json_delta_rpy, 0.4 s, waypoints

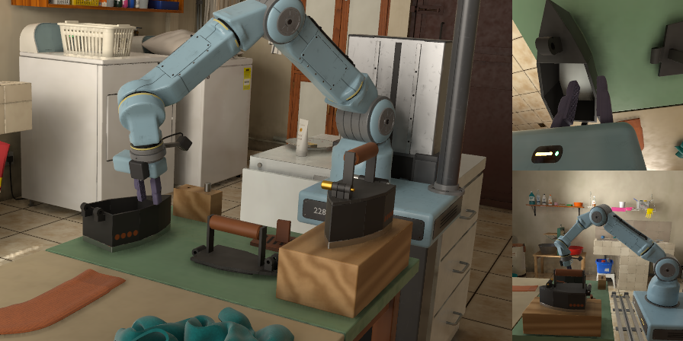R 558 -252 95, -25 1 -97, 3 100 0, 28. Base. Camera 1660 542 467, -87 -45 -22, -47 88 6

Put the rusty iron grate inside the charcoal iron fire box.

{"arm": {"position": {"x": -80.4, "y": 132.0, "z": 12.3}, "rotation": {"roll": 4.9, "pitch": -1.9, "yaw": -26.1}, "grip": 0.42}, "base": {"forward": 0.1, "left": -0.1, "turn_left": 0.0}}
